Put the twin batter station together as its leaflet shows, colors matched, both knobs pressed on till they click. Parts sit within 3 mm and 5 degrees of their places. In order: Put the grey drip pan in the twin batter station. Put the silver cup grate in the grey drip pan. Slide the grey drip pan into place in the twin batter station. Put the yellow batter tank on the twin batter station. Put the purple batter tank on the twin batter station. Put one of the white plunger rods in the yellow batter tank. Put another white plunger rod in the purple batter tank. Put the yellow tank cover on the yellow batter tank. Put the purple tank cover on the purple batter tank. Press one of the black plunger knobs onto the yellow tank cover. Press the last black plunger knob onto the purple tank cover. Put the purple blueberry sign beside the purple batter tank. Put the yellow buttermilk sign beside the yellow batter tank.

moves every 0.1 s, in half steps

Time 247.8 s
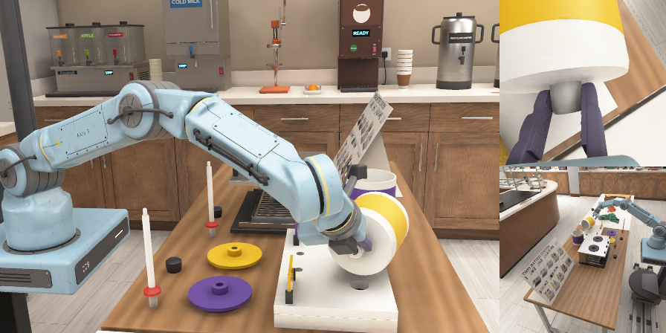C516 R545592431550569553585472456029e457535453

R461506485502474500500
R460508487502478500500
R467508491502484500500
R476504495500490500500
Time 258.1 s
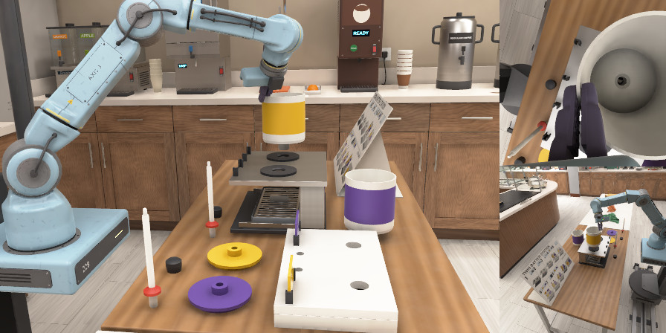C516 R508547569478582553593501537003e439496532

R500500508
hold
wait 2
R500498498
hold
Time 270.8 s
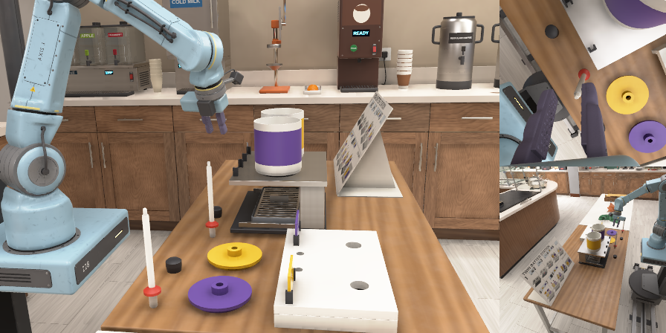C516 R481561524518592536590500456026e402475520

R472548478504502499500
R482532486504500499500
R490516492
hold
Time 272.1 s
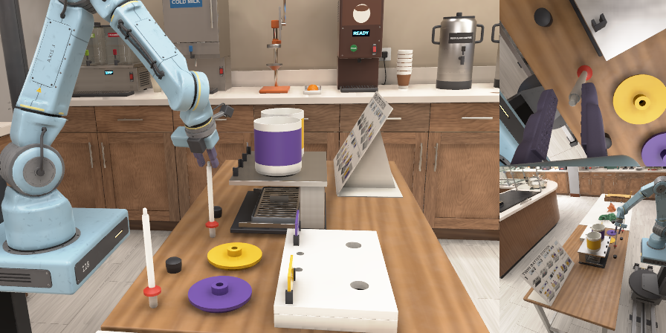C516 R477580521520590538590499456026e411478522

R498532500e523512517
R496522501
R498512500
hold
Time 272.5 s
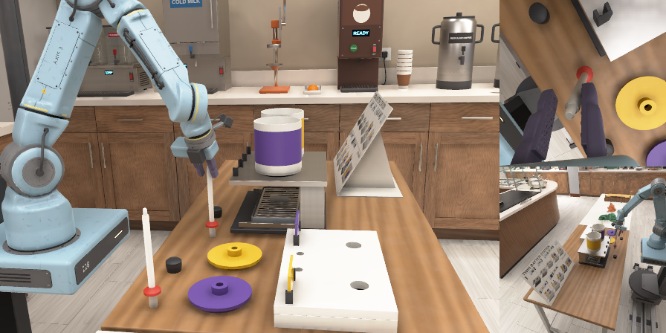C516 R477585521520590538590499456026e415480525

hold
hold
R500500500500500500474
hold
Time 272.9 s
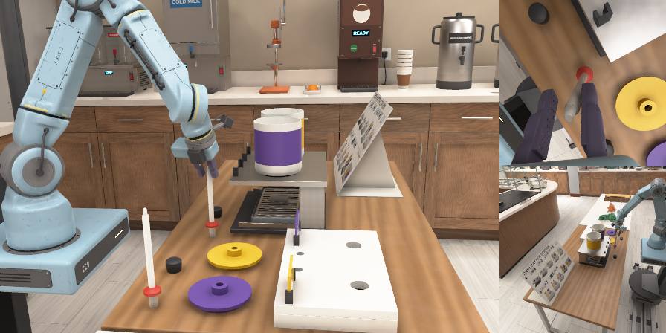C516 R477585521520590538590499456022e415480525

hold
hold
hold
hold
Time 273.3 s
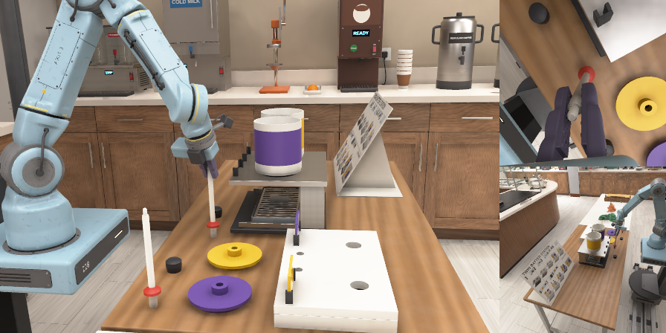C516 R477585521520590538590499456010e415480525

R500494500
R502470501
R506442507
R512418516
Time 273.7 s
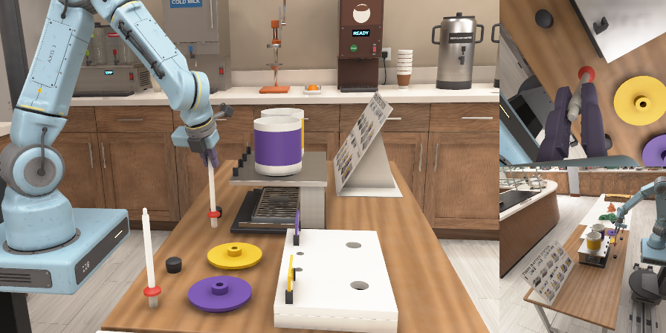C516 R477576522520590538590499456010e410478523

R520404522
R523398525
R523398525
R523398525
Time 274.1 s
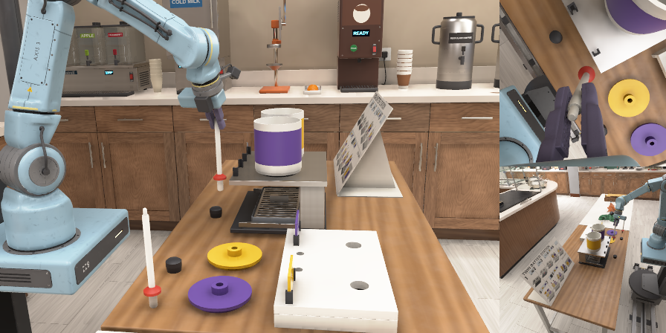C516 R482554527519591537590499456010e399474518

R523398525
R525398527
R525400529502498500500
R531404536
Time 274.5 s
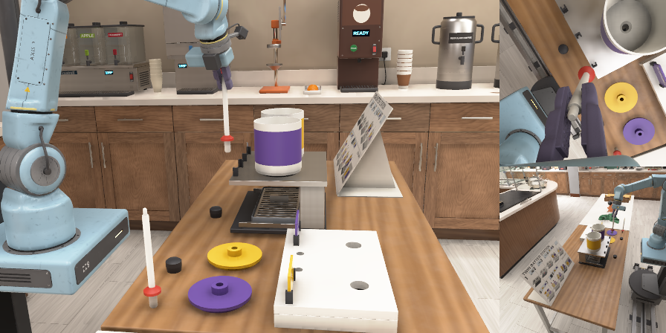C516 R487532533519591538590499456010e396473516

R539412542e528512539
R550426554e546520553
R559440566
R567458572
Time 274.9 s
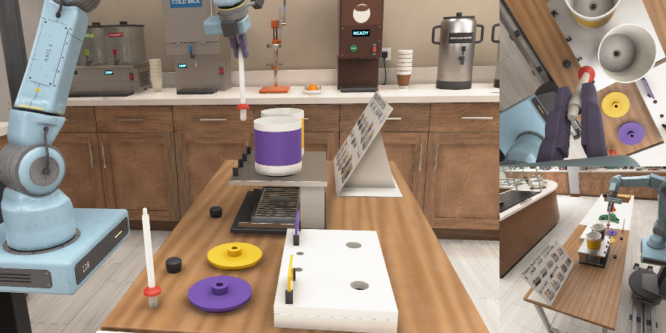C516 R498516545519591538590499456010e405477526

R571476580
R573490583
R575498581
R569502574
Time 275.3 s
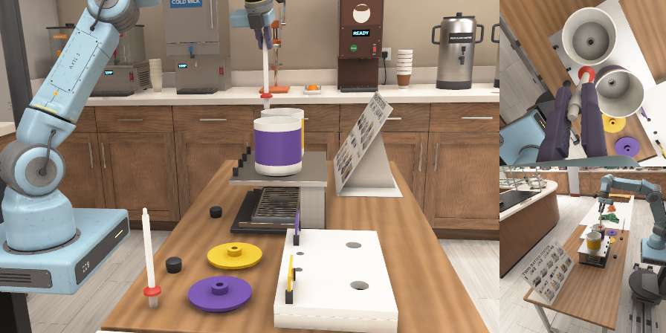C516 R513513563519591537590499456010e423487537

R564504569
R552522555502498501500
R538554540
R524578523
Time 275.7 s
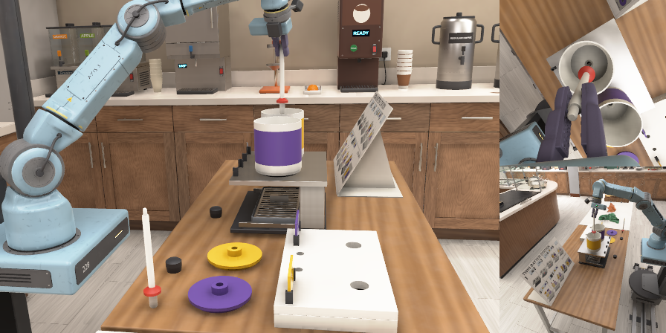C516 R523521573518591538590500457010e437499541

R509586510500500500500
R500582502
R498574499
R498558500
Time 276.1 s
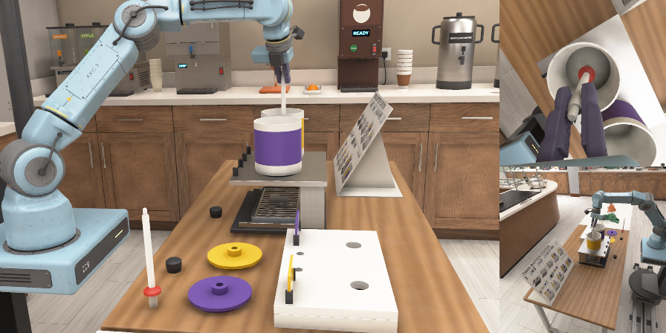C516 R523538574518591538590500457010e433499546

R500538500500502500500
R500522500
hold
hold
hold
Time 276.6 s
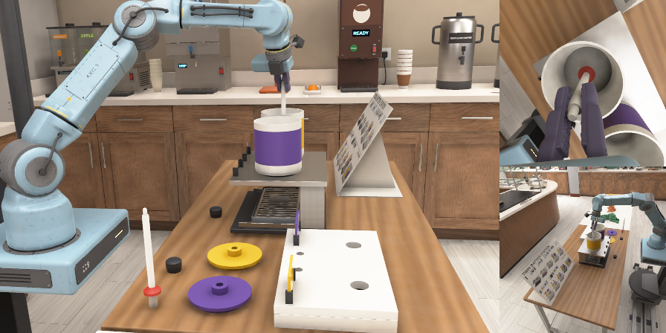C516 R523542574518591538590500456010e433499547

R495516497e492500510
R493532496500500498500
R494532499
R498526499
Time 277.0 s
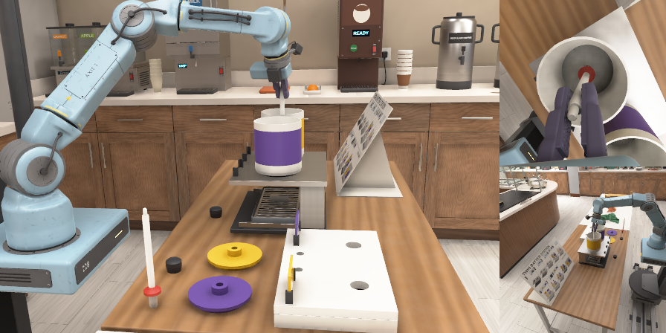C516 R522547574519591538590499456010e431498549

R500528500
R500534500
R500530500
R498522500
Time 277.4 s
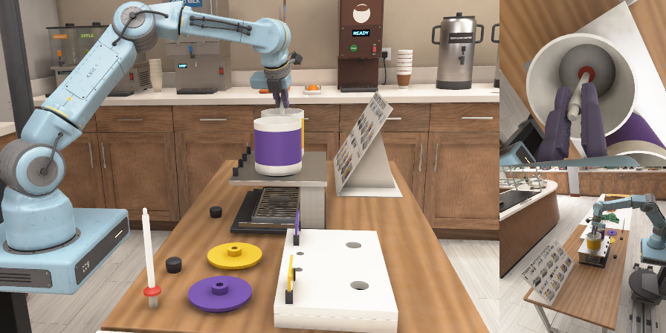C516 R522553574519591538590499456010e431499550

hold
R500506500
hold
hold
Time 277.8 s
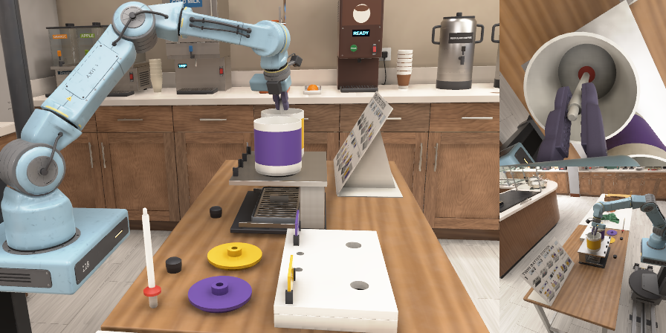C516 R522554574519590538590499456010e431499550

R500506500500500500515
hold
hold
hold
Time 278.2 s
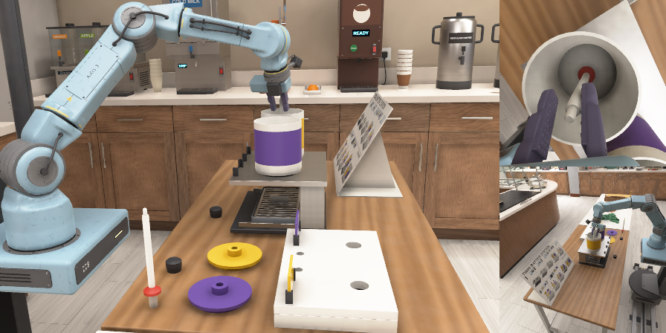C516 R522555574519590538590499456025e431499550

hold
R504498499
R504482499
R503452497
R496436484500502500500
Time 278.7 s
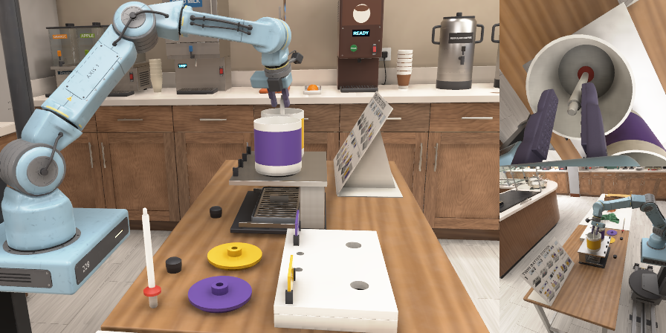C516 R523550573519590538590499456025e431499549

R485448463499504502500
R471474439499508502500
R458500418499512502500
R450516405497514503500
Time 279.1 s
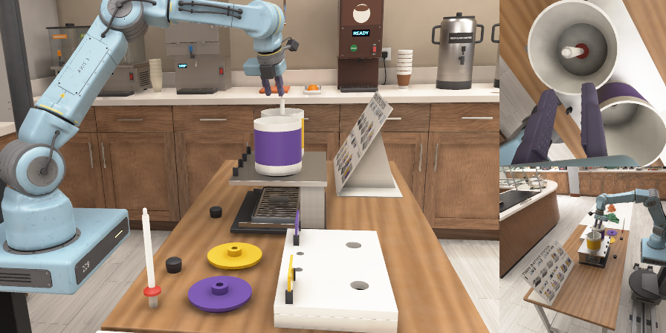C516 R517543561521591536587500451025e425491543

R450520403497512503500
R450522403497512503500e460468471
R450520403497514503500
R451522407495514503500
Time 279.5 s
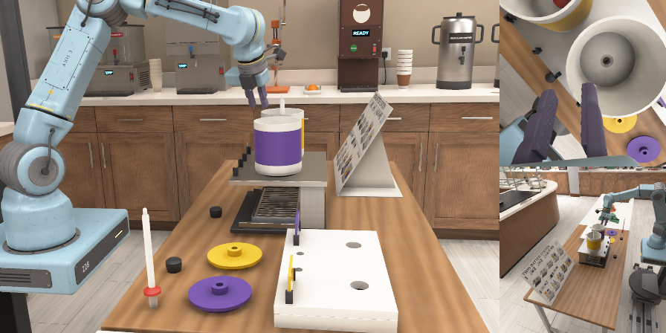C516 R506548540522592532582500443025e416484536

R449522401495514503500
R450520403497514503500
R450520405497514503500
R450520405497512503500
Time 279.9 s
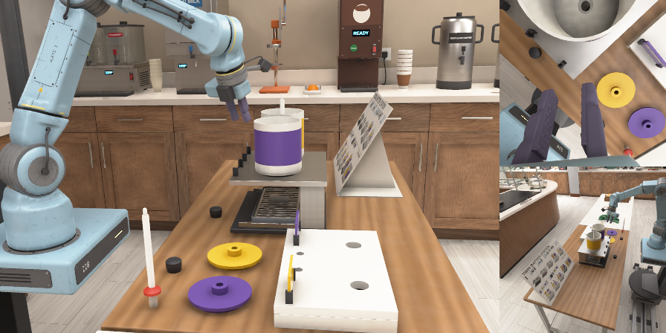C516 R495553518524593527575500434025e409479527

R452520403497512505500
R452520403497514505500
R450520405497514503500
R450520405497514503500
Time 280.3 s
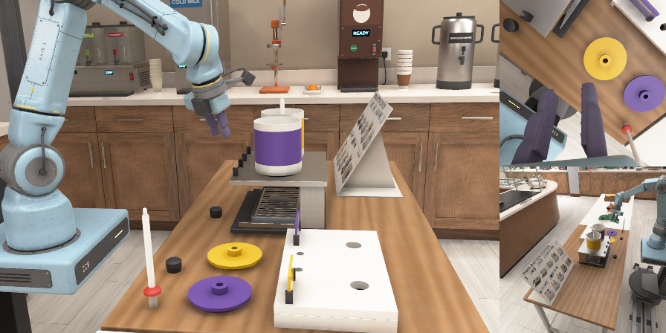C516 R484557497524594523569500427025e405476519

R452520403497514505500
R452522403497512505500e507500480
R450522405497512503500e512502481
R450522405497514503500e517502477
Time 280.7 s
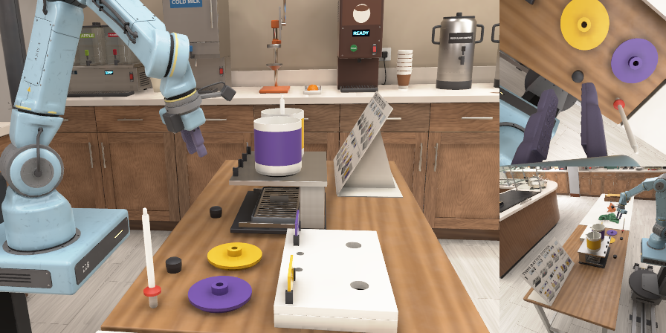C516 R473562476524595519561500421025e406475513

R452520403497514503500e524504474
R452520403499514504500e530508472
R450520405499514504500e536512469
R455518414497512503500
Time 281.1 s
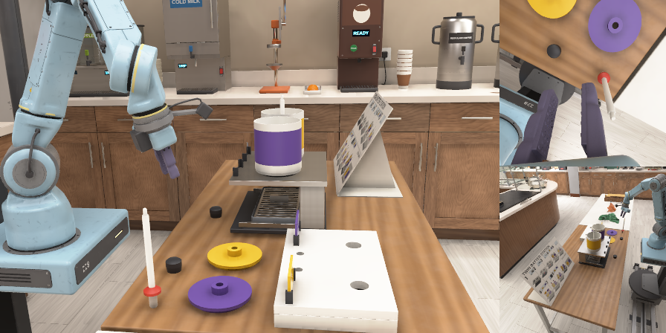C516 R463566455523596515552501415025e413477507

R464516428497510503500
R473512449499508502500
R483508465
R489504480498502500500
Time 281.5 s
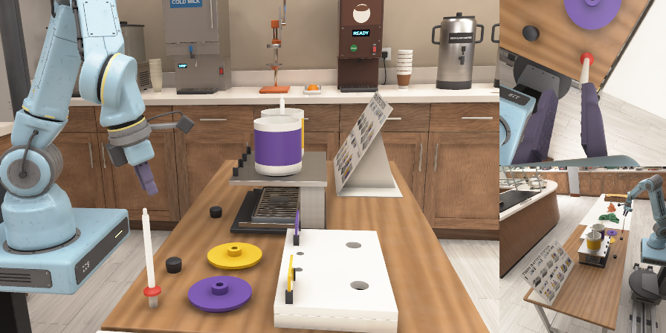C516 R457569443523597513548500412025e418479501

hold
hold
hold
R500520498500502500500
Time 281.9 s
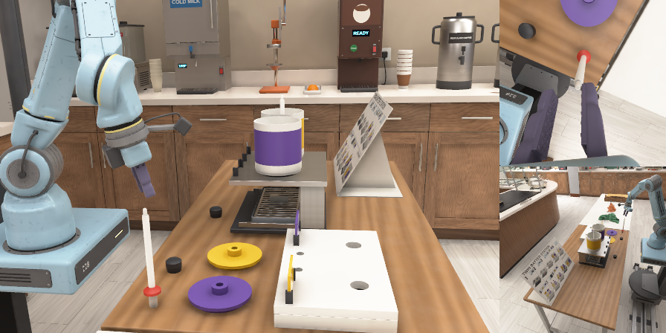C516 R456570441523597512547500412025e418479501

R497542497
R495550497
R496546499498500500500
R498540500
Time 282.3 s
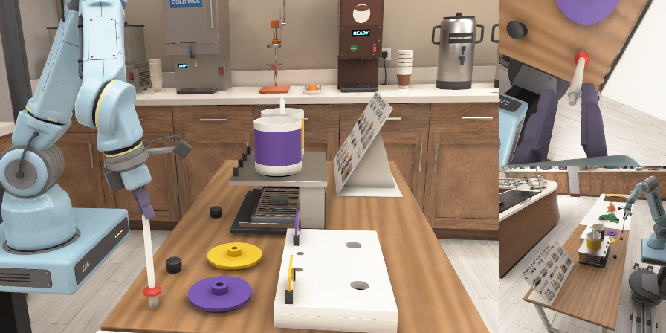C516 R455580441523597511547499411025e424482498

R500536502
R499528502
R499518502
R499508502
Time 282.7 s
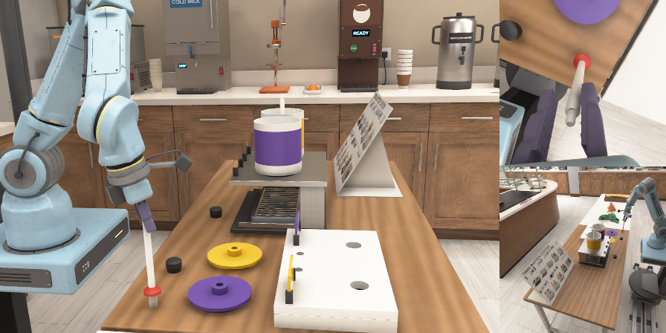C516 R455585441523597511547499411025e428484497

hold
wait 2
R500500500500500500474
hold
hold
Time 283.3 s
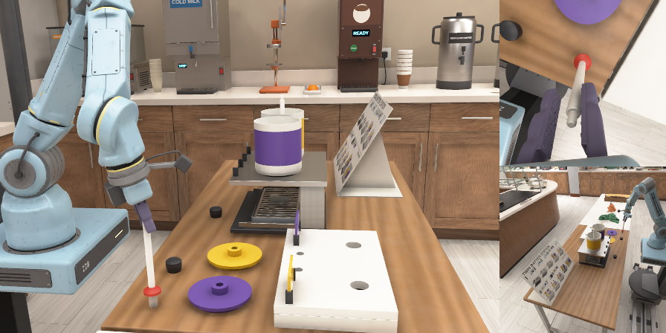C516 R455586441523597511547499411018e428484497

hold
hold
hold
R501484504
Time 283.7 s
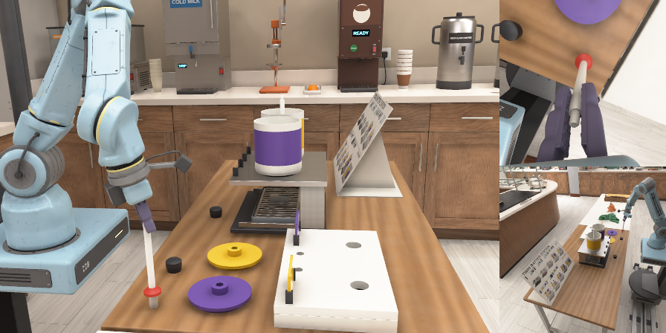C516 R455586441523597511547499411010e428484497

R504458509500498500500
R508434525500496500500
R514422548500494500500
R517414564502492500500
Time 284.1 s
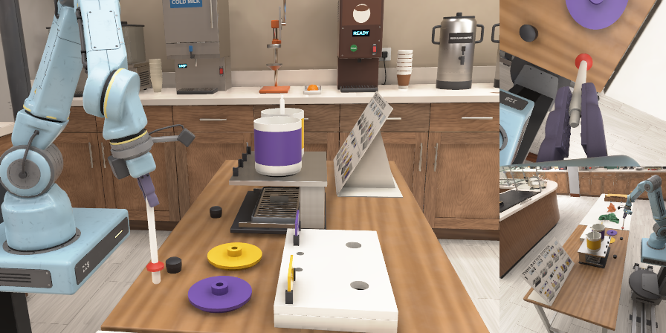C516 R457573447522597511549499413010e416478503

R518414566502492500500e396464519
R519416563500492500500e390470498
R517416564500490500500e392476479
R519418563502490500500e399486456
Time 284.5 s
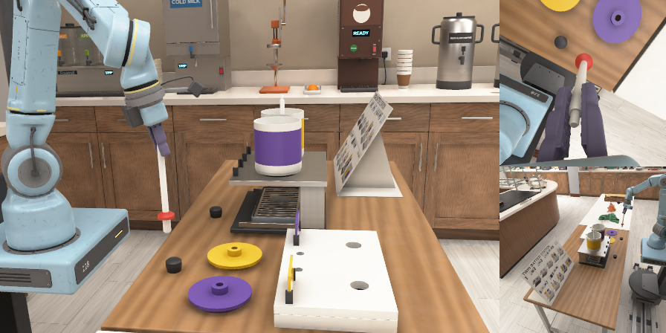C516 R460554462521597513555499416010e393472504

R519416563502492500500e410494443
R518414566500492500500e432498448
R520414567500490500500e457500465
R520416565500492500500
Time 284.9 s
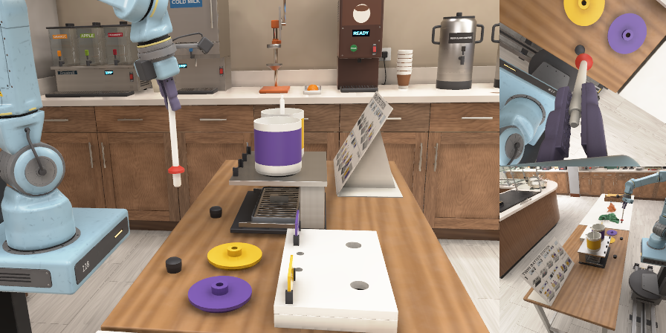C516 R464535475521597515560499420010e378471493

R518414566500492500500
R520418567502490500500
R524426566502488500500
R539446567500488500500
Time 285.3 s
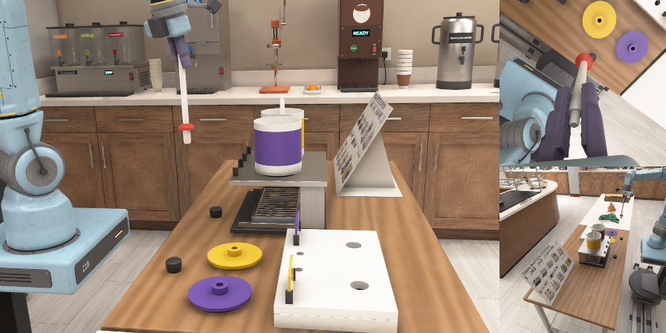C516 R469517490520597516565500424010e378471494

R560474570500490500500
R578496576500492502500
R584502576500492500500
R581502573500492498500
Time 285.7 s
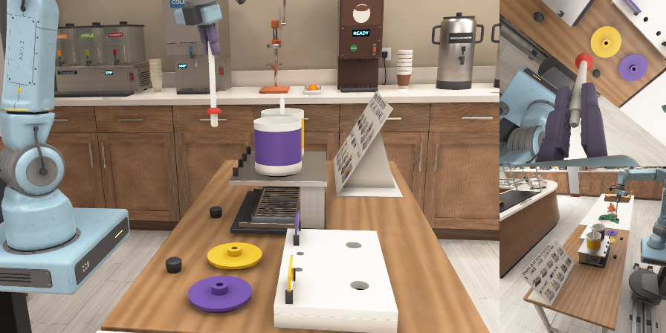C516 R484514506518597517570500429010e394472510

R579502572502490500500
R581502573502490500500e588536565
R584502574500492500500
R580500575500492498500
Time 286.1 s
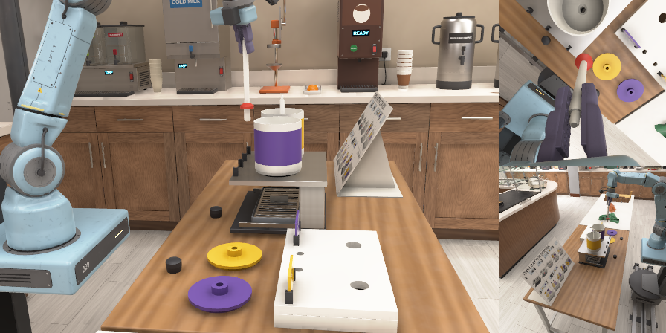C516 R501514522516597519575500434010e414480524

R581500573501492498500
R571514565502492500500
R552544547500494500500
R529568526
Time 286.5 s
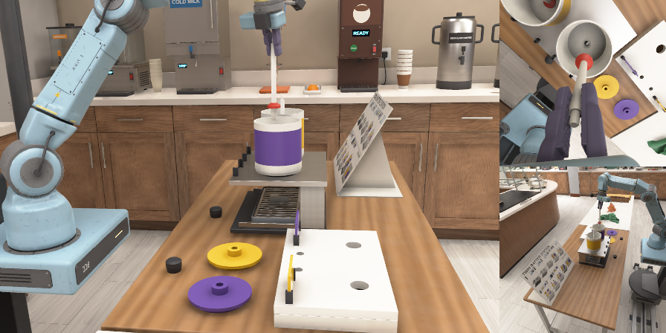C516 R516518536515597520578501438010e429489531

R511582512
R502584501
R498574499
R498560499
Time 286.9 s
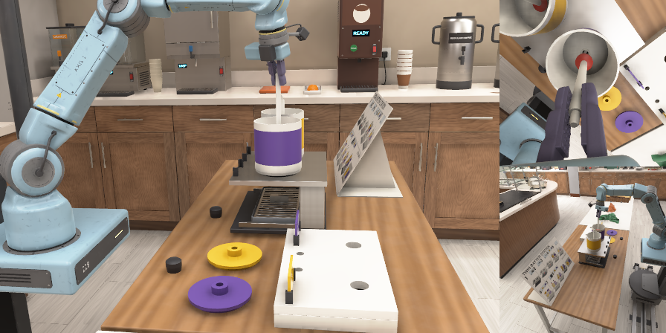C516 R518536538516597520579500438010e429490535

R498542499
R500522498
R500508500
hold
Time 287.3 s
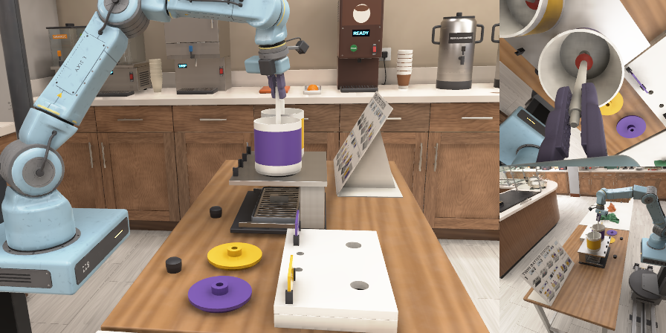C516 R518542537516597520579500438010e428490536

hold
hold
R496516499
R494532499500500498500
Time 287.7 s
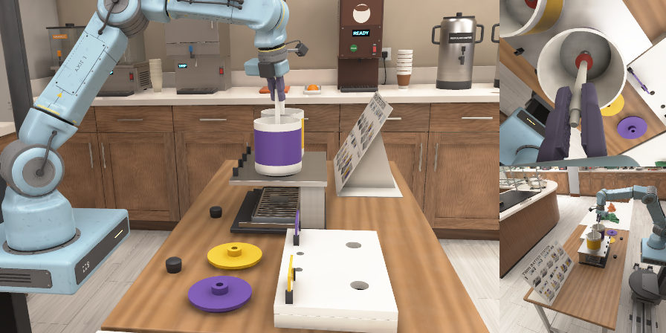C516 R517544537516597520579500438010e428490536

R496532501
R498526500
R500530498
R500534500
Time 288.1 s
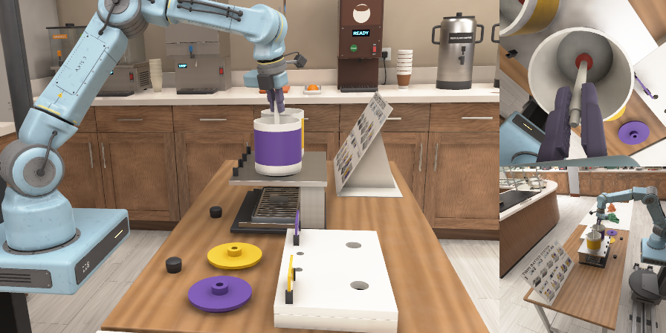C516 R517551537516597520579499438010e428491537

R500530500
R500522500
hold
R500506500
hold
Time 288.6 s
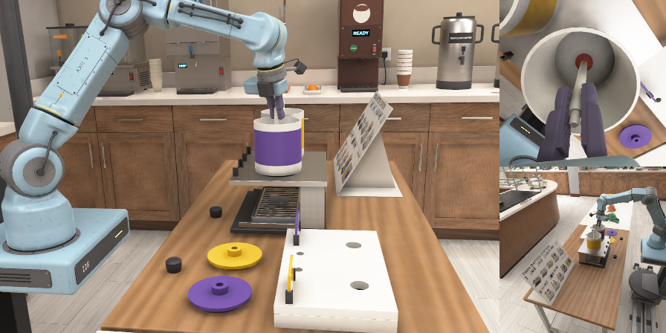C516 R517554538517597520579499438010e429491538

hold
R500506500500500500516
hold
hold
R500500500
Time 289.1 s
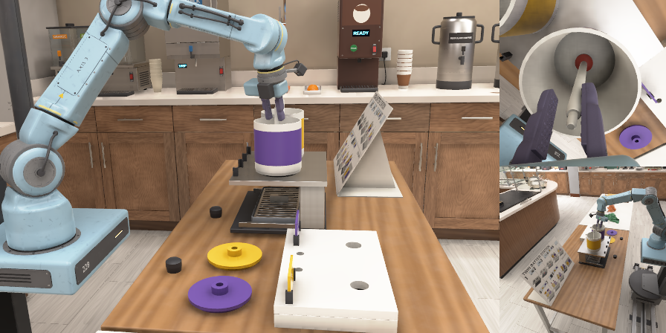C516 R517555538517597520579499438026e429492538

hold
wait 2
R501500498
R503484497
R504454499
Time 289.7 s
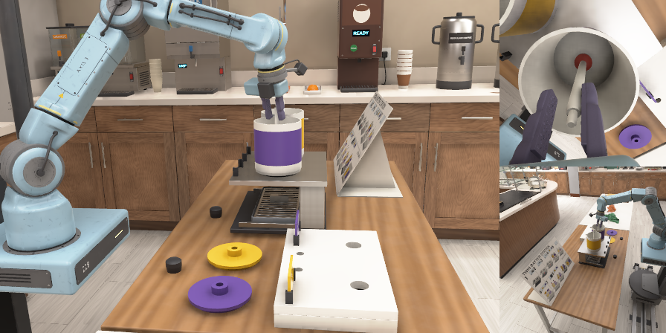C516 R517554537517597520579499438026e429491537

R497436488
R488440468500502500500
R474458444500504500500e478478477
R461482423500506502500
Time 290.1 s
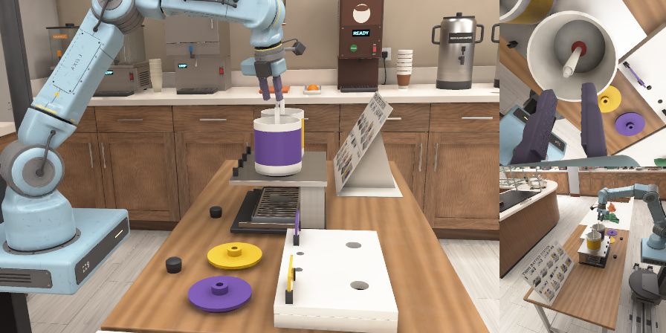C516 R514542530517597520578499437026e425488533

R456496410500506500500
R454500404500506500500
R454510410500506500500
R458530418500508502500
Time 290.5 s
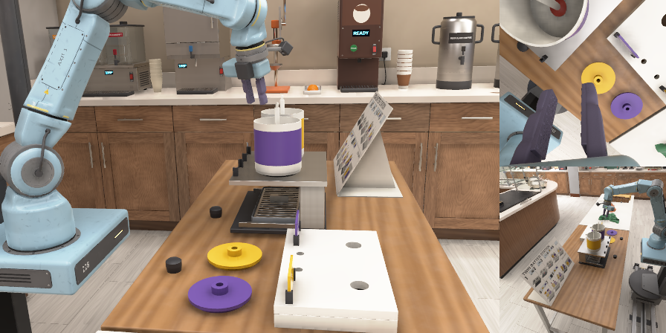C516 R505542511518596520575499434026e418482525

R467556430499508502500
R478580452498506500500
R484594469500506500500
R485600473500506500500
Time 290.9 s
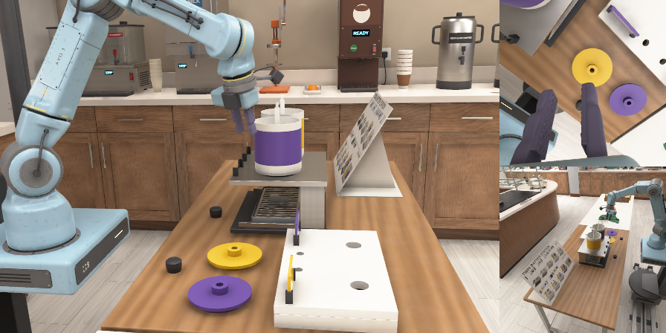C516 R499558499518597519571500430026e420482522

R485600473500506500500
R486600475500506500500
R485598473500506500500e550528502
R485600473500506500500
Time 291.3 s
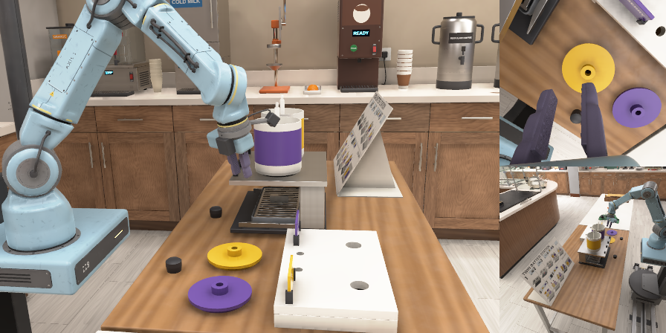C516 R497577494519596518569500427026e429487522

R485600473498506500500
R486594475500506500500
R486586477500504500500
R491570480500504500500
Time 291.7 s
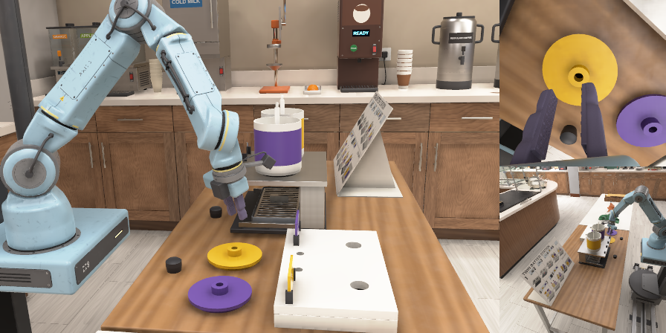C516 R493601488520597517565500424026e441495519

R492552485
R494534491500502500500
R497518495
hold
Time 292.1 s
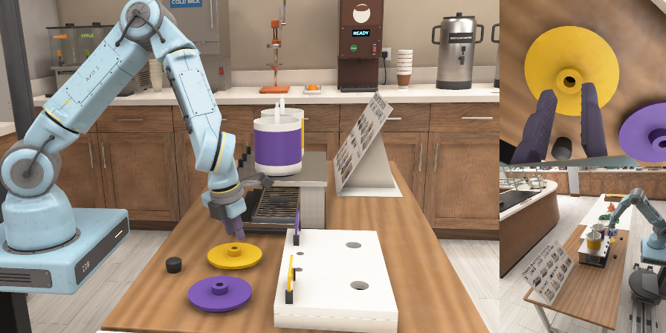C516 R492610485520596517564500423026e446499517

hold
hold
R500500500500500500521
hold
hold
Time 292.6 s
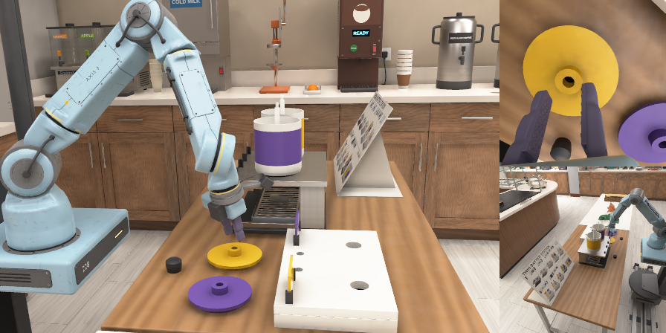C516 R492610485520596517564500423037e446499516

hold
hold
hold
R502510501
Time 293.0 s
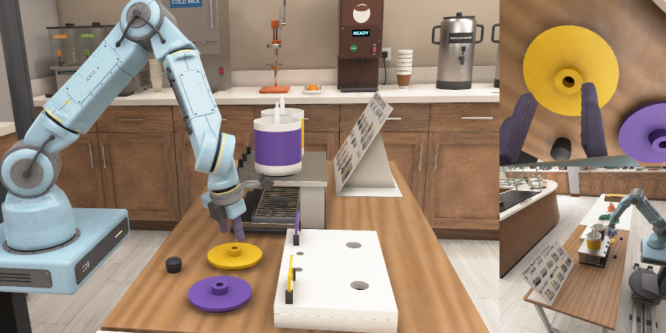C516 R492610485520596517564500423047e446499516

R505528503
R505538503
R500534502498500499500
R499526502
